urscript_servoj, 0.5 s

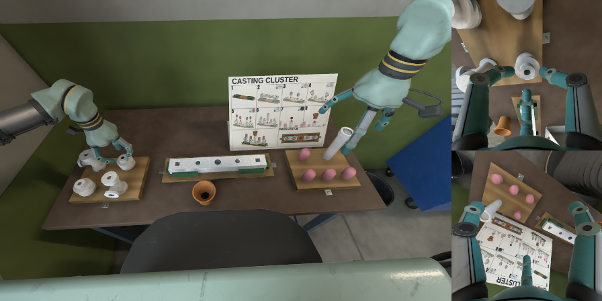R joints -24 134 20 117 -78 76 105, 400 -338 293, 0 0 -100, 0 100 0, 142, tips 0 -82 147, 71 41 147, -71 41 147. L joints 81 60 -90 98 -126 100 32, 484 370 105, 0 0 -100, 91 41 0, 47, tips 0 32 147, 27 -16 147, -27 -16 147. Torso joints 435. Base. Head -3 53. Camera 100 -3 612, 60 -3 -80, -5 -100 0
servoj([-0.4234, 2.3386, 0.3476, 2.0405, -1.3657, 1.3216, 1.8368]) # right
rq_move(0) # right
set_thumb([0.000, -0.082, 0.147]) # right
set_index([0.071, 0.041, 0.147]) # right
set_middle([-0.071, 0.041, 0.147]) # right
servoj([1.4201, 1.0518, -1.5684, 1.7189, -2.2015, 1.7418, 0.5638]) # left
rq_move(170) # left
set_thumb([0.000, 0.032, 0.147]) # left
set_index([0.027, -0.016, 0.147]) # left
set_middle([-0.027, -0.016, 0.147]) # left
set_torso([0.435])
set_base([0.000, 0.000, 0.0000])
set_head([-0.0460, 0.9225])

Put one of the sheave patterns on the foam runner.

servoj([1.3581, 1.0415, -1.5667, 1.6935, -2.2097, 1.6773, 0.5823]) # left
rq_move(197) # left
set_thumb([0.000, 0.028, 0.146]) # left
set_index([0.022, -0.012, 0.146]) # left
set_middle([-0.023, -0.013, 0.146]) # left
set_base([0.000, 0.000, 0.0002])
set_head([-0.0446, 0.9225])
